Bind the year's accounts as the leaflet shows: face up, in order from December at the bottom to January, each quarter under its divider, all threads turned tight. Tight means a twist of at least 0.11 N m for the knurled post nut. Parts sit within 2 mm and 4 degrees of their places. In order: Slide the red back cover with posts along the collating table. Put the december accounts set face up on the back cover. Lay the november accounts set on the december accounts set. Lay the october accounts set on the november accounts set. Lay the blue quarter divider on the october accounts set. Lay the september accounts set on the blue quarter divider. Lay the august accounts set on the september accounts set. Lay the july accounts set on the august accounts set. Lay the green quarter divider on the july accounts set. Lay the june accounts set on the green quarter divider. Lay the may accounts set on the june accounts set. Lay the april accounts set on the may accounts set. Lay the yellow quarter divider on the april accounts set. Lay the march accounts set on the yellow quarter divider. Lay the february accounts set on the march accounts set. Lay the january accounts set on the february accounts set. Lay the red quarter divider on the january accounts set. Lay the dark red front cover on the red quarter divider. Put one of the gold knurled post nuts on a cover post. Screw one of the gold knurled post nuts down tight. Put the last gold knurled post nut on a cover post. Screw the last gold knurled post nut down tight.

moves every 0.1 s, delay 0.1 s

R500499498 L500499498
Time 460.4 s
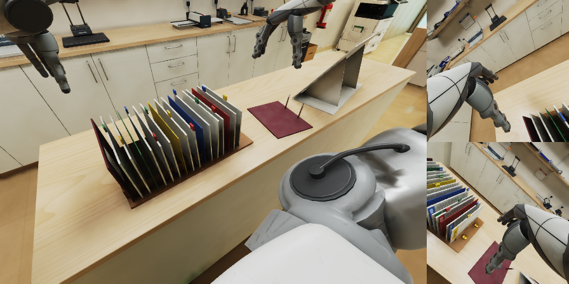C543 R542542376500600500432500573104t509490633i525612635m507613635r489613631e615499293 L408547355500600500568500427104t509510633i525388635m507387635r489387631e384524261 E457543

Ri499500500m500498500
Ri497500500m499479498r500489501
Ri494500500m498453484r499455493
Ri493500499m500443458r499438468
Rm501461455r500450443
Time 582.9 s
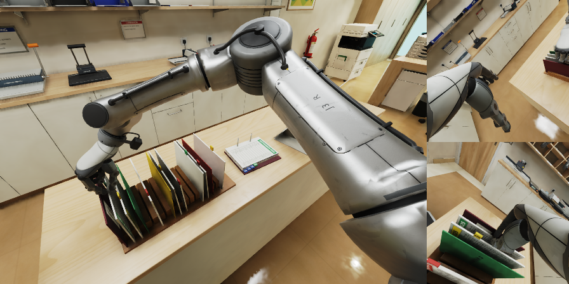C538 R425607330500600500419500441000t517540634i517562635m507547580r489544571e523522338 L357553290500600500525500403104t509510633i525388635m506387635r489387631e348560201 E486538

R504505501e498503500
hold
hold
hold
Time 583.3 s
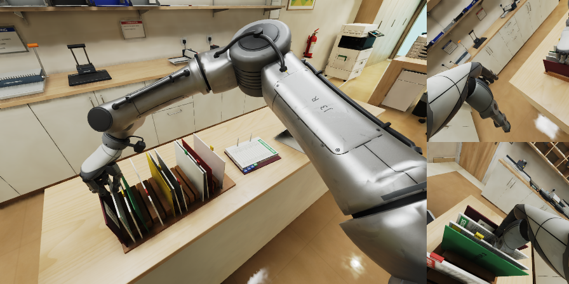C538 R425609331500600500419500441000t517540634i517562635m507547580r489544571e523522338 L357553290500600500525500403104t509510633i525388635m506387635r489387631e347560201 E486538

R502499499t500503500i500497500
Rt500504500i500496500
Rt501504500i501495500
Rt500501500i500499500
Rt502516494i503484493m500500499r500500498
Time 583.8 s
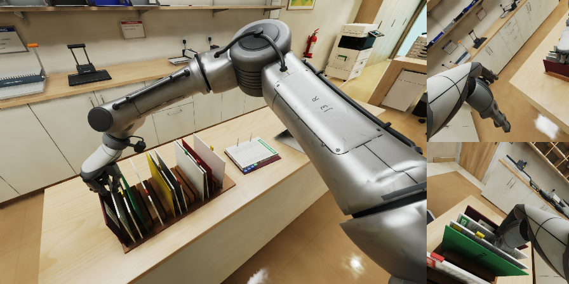C538 R425609331500600500419500441000t517542635i518559636m507547580r489544571e523522338 L357553290500600500525500403104t509510633i525388635m506387635r489387631e347560201 E486538

Rt504532484i506469483m500500497r500500497
Rt506541475i509461474m500500496r500500497
Rt505540476i508462475r500500497
R501495499t505540477i508461475m500500497r500500497
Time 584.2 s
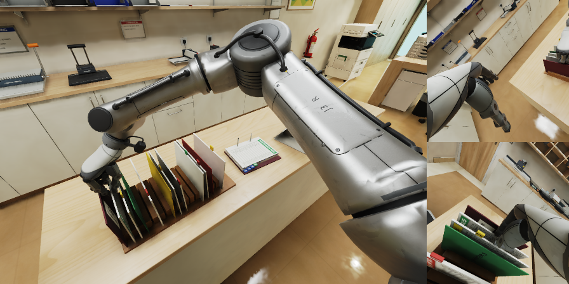C538 R426609331500600500419500441000t518545633i518558635m507547576r489544568e523522338 L357553290500600500525500403104t509510633i525388635m506387635r489387631e348560201 E486538

R501489499t505539477i509461475m500500497r500500497
R502477499t505539477m500500497r500500497
R502464499t505539477m500500497r500501497e504484496
R502450499t505539477m500500497r500501497e505478494
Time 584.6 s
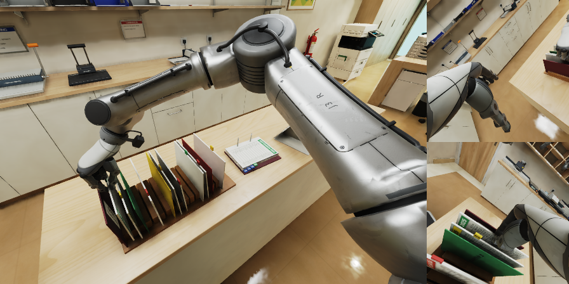C538 R426598330500600500419500441000t518545634i518558635m507547572r489544563e525518337 L357553290500600500525500403104t509510633i525388635m506387635r489387631e348561201 E486538

R501439499t505539477m500500497e509482496
R501432499t505539477m500501497r500501498e509483495
R501430500t505539477e505480492
R505431501501499499500t505539477m500501498r499501499e503476489
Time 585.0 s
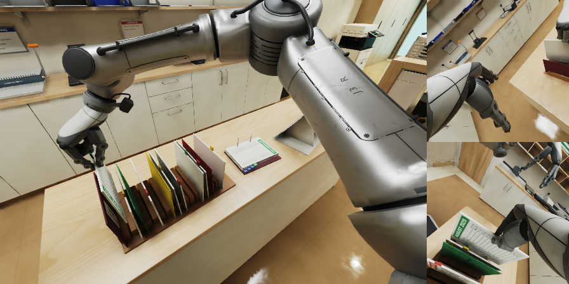C538 R425574331500600500419500441000t518545633i518558635m507548569r489545561e529508334 L357553290500600500525500403104t509510633i525388635m506387635r489387631e347560201 E486538

R511433503503497499500t505539477r499501499e505476489
R525446509507495498500t505539477i509461474e514487497
R543466519511493497500t505539477e529493503
R556488525513490497500t505539477e538495504
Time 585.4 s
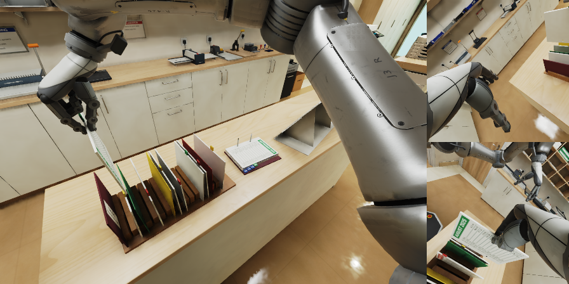C538 R435553335502599510423508437000t518545633i518558635m507548568r488546560e538501333 L357553290500600500525500403104t509510633i525388635m506387635r489387631e348561201 E486538

R561502528516487496500t505539477e542494502
R561511526518486495500t505539477e541496501
R560513525520486494500t505539477e542497500
R559513524520486494500t505539477e544499498
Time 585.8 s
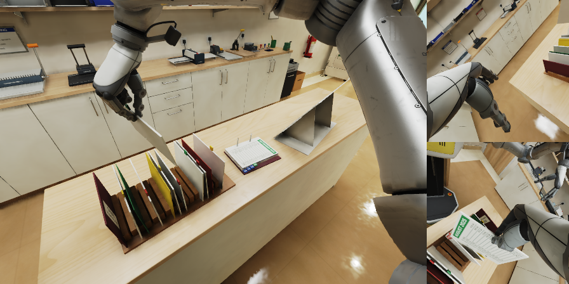C538 R459555347503594535437528428000t518545633i518558635m507548568r488546560e556498333 L357553290500600500525500403104t509510633i525388635m506387635r489387631e347561201 E486538

R560513525520486495500t505539477e545501496
R561514526519486495500t505539477e547503494
R562514526519486495500t505539477e548505492
R561514526520486494500t505539477e549508490
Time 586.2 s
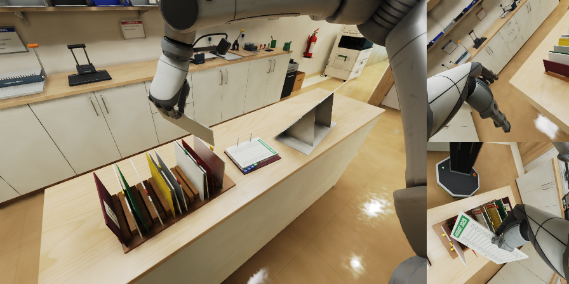C538 R483560360498580559454552428000t518545633i518558635m507548568r488546560e577499330 L357553290500600500525500403104t509510633i525388635m506387635r489387631e347561201 E486538

R561514526520486494500t505539477e550512488
R560514526520486495500t505539477e551515486
R561515526520486495500t505539477e553518483
R562516526520486495500t505539477e553521479
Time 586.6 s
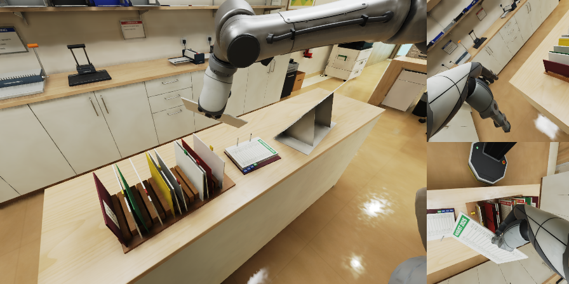C538 R507565372489561579472574439000t518545633i518558635m507548568r488546560e599505324 L356553290500600500525500403104t509510633i525388635m506387635r489387631e347561201 E486538

R561517526520486495500t505539477e552524476
R560520525520486495500t505539477
R559525524520486495500t505539477
R557532523520486495500t505539477
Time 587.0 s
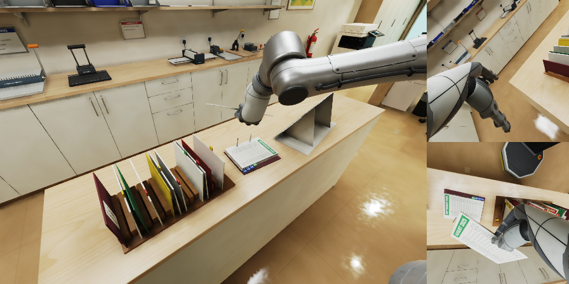C538 R531573384476538589488590458000t518545633i518558635m507548568r488546560e620516312 L356553290500600500525500403104t509510633i525388635m506387635r489387631e347561201 E486538

R553539521520486495500t505539477
R547547516519486496500t505539477
R541555512518487496500t505539477
R534562507515489497500t505539477
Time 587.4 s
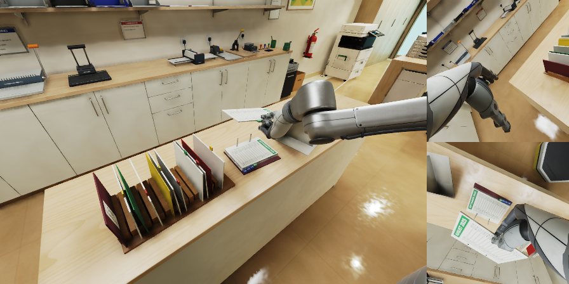C538 R551593393459514590500599484000t518545633i518558635m507548568r488546560e633529302 L356553290500600500525500403104t509510633i525388635m506387635r489387631e347561201 E486538

R526567502511491497500t505539477
R517565497507494498500t505539477
R510557494504496499500t505539477
R505544494t505539477
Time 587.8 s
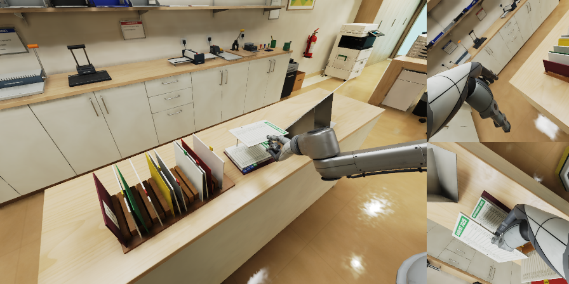C538 R557617392453508588504600493000t518545633i518558635m507548568r488546560e636544302 L356553290500600500525500403104t509510633i525388635m506387635r489387631e347561201 E486538

R503529495t505539477
R501515497t505539477
R500506498t505539477
Rt505539477
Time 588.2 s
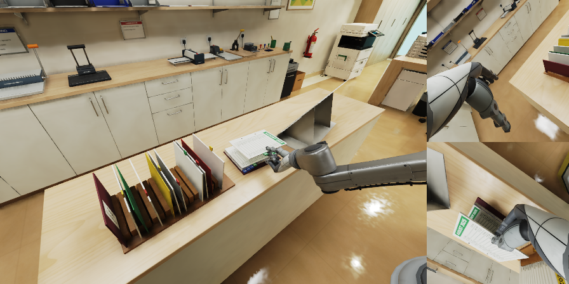C538 R557623392453508588504600493000t518545633i518558635m507548568r488546560e636550303 L356553290500600500525500403104t509510633i525388635m506387635r489387631e347561201 E486538

R501500499t505539477
Rt505539477
Rt505539477
Rt505539477
Rt505539477
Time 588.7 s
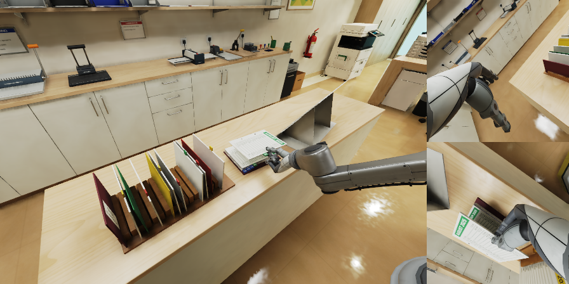C538 R557623392453508588504600493000t518545633i518558635m507548568r488546560e636550303 L356553290500600500525500403104t509510633i525388635m506387635r489387631e347561201 E486538

R500499499t505539477
R499499499t505539477
Rt505539477
R499499498501500501500t505539477
Rt505539477
Rt505539477
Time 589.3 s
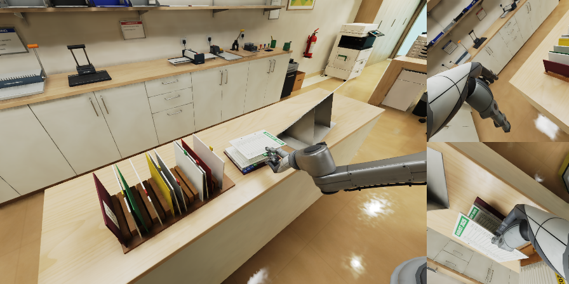C538 R557623391453507588503600494000t518545633i518558635m507548568r488546560e636550303 L356553290500600500525500403104t509510633i525388635m506387635r489387631e347561201 E486538

R500499501t505539477
R497500506t505539477
R494501511t505539477
R492502513t505539477
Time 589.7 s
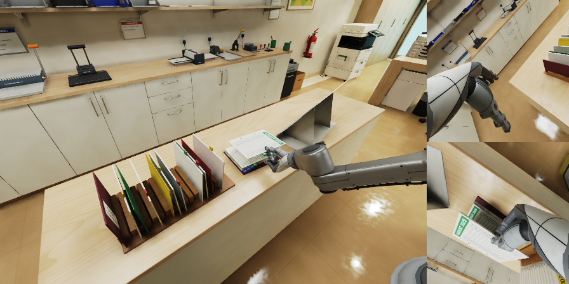C538 R555624395452507588503600494000t518545633i518558635m507548568r488546560e635551305 L356553290500600500525500403104t509510633i525388635m506387635r489387631e347561201 E486538

R493503512501501499500t505539477
R495503507t505539477
R498503502t505539477
R500505500499500500500t505539477
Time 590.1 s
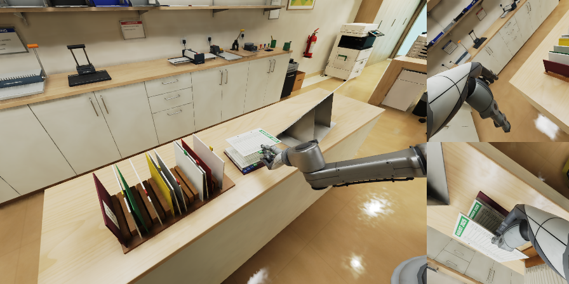C538 R553626398453507588504600494000t518545633i518558635m507548568r488546560e633554308 L356553290500600500525500403104t509510633i525388635m506387635r489387631e347561201 E486538

R500507499t505539477
R501506499499500499500t505539477
R501505499499500499500t505539477
R500503499t505539477
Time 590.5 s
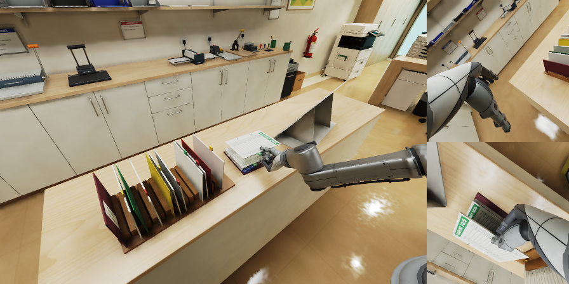C538 R553628398453509588505600493000t518545633i518558635m507548568r488546560e632554309 L356553290500600500525500403104t509510633i525388635m506387635r489387631e347561201 E486538

R499502498t505539477
R500502499500500500500t505539477
R500502501t505539477
R501501500499500500500t505539477
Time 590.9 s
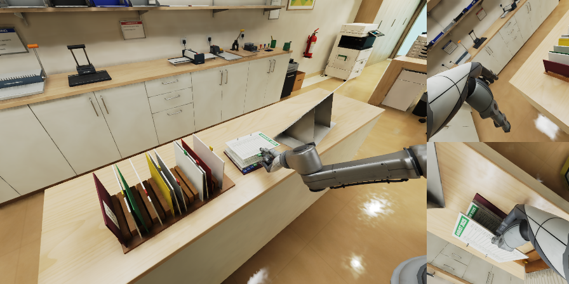C538 R553630398453509588505600492000t518545633i518558635m507548568r488546560e632555310 L356553290500600500525500403104t509510633i525388635m506387635r489387631e347561201 E486538

Rt505539477
Rt505539477
R500499499t505539477
Rt505539477
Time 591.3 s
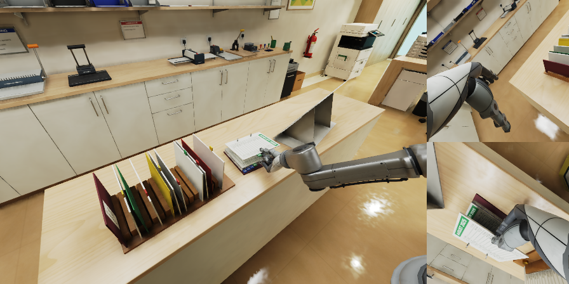C538 R553630398453510588505599491000t518545634i518558635m507548568r488546560e632555310 L356553290500600500525500403104t509510633i525388635m506387635r489387631e347561201 E486538

Rt505539477
R500500499499500499500t503530485i507469483
R500503499496500498500t501511496i502489496e493491508 Le500498500
R500507500493500497500t500499500i500501500
R500510500491499495500
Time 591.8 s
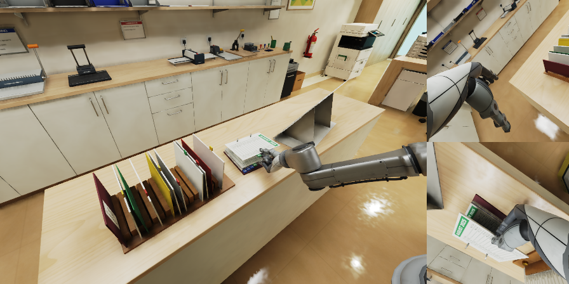C538 R553631398453514587507599487000t517543634i518558635m507548568r488546560e629552312 L356553290500600500525500403104t509510633i525388635m506387635r489387631e347561201 E486538

R500510500490499495500
R502507497491500495500t500500499i500500499
R503504494492501496500
R504502492492501496500
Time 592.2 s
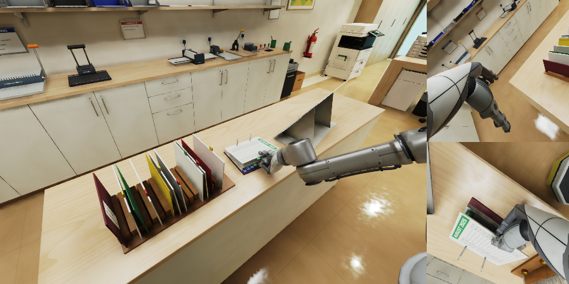C538 R554636397454528584514596475000t517542633i518561635m507548568r488546560e625546316 L356554290500600500525500403104t509510633i525388635m506387635r489387631e347561200 E486538

R505501491493500496500
R505500490495500497500m500499512r501497511
R506499488t500505499i501494498m500499510r501497509
R508493483t500506499i501493498m500500504r500499504
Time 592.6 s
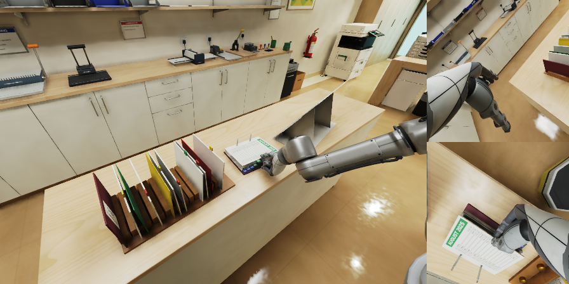C538 R556637393456537581518593467000t517543633i518559634m507547577r489543568e625541317 L356554290500600500525500403104t509510633i525388635m506387635r489387631e347561200 E486538

R509486477t500506498i501494498m500500497r500501497
R496470476497503501500t499497501i499504501m499500503r500500503
R479457479494508502500t499495502i499505502m499500502
R466450485488515503500m500500502
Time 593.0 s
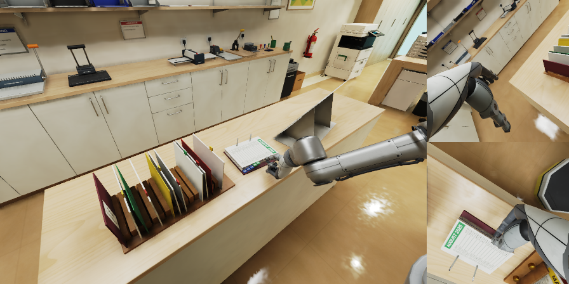C538 R554626384459540582515592463000t517542634i517561635m506547578r489543570e627534311 L356553290500600500525500403104t509510633i525388635m506387635r489387631e346561201 E486538

R460450490482521504500m500500502
R458452493478524504500t500499500
R458454493477526504500m500500502e456458523
R457456492477527505500e453462522
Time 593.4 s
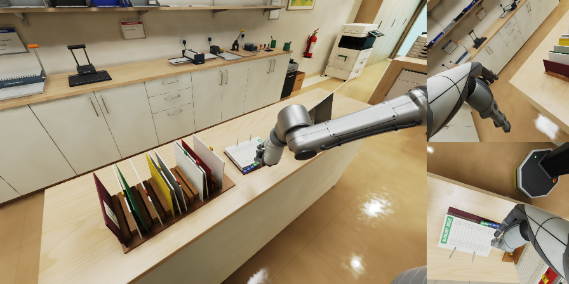C538 R541610381479558579497580440000t517539635i517562636m507547580r489544571e615518319 L356554290500600500525500403104t509510633i525388635m506387635r489387631e347561201 E486538

R455459491477527505500
R451464491476527505500
R448470491476527505500
R446478491477526505500e450491522
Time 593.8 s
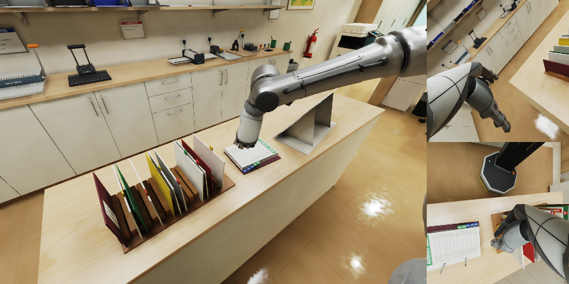C538 R521594376503582556461553425000t517539635i517562636m507547580r489544571e596508327 L356553290500600500525500403104t509510633i525388635m506387635r489387631e347561201 E486538

R445484491477526506500e450497522
R444490491477526506500e453505521
R444496490478526506500e455511520
R443504490481522505500e456515519
